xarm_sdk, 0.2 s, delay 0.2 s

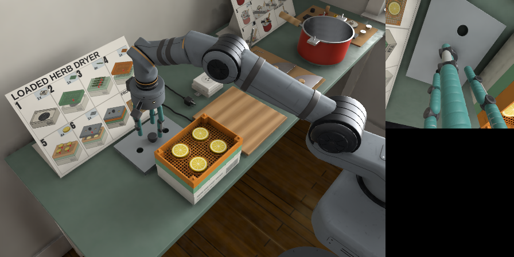R 708 182 80, 5 1 -100, -34 -94 -3, 59. Base. Camera 104 610 888, 46 -48 -74, -72 -69 0
arm.set_servo_cartesian([708.2, 182.2, 79.7, -178.3, -2.3, -20.2])
arm.set_gripper_position(390)
base.move(0.0, 0.0, 0.0)

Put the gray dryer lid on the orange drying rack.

arm.set_servo_cartesian([709.3, 179.8, 60.4, -178.3, -2.3, -20.2])
arm.set_gripper_position(316)
base.move(-0.1, 0.0, 0.0)
